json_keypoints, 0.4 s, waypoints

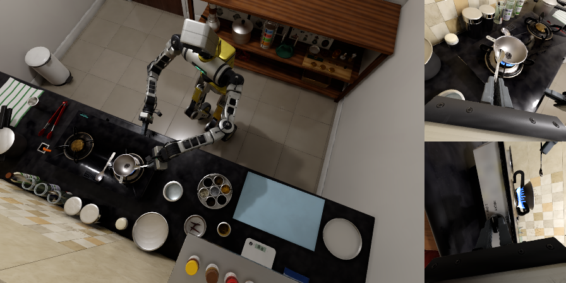R 590 -40 63, 82 52 -23, 20 13 97, 15. L 692 198 222, 58 -41 -71, -58 -82 0, 8. Base. Camera 654 615 1309, -24 -23 -94, -68 74 -1
{"right": {"points": [491.9, -102.3, 91.3, 587.0, -41.9, 46.4, 593.8, -37.5, 80.1]}, "left": {"points": [622.6, 246.7, 306.9, 683.5, 186.3, 221.8, 699.7, 209.3, 221.7]}, "base": [0.0, 0.0, 0.000]}

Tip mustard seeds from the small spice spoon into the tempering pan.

{"right": {"points": [494.9, -97.1, 89.8, 588.9, -35.5, 45.0, 595.5, -31.3, 75.8]}, "left": {"points": [623.6, 247.7, 305.8, 685.1, 188.2, 220.7, 700.0, 209.3, 220.7]}}
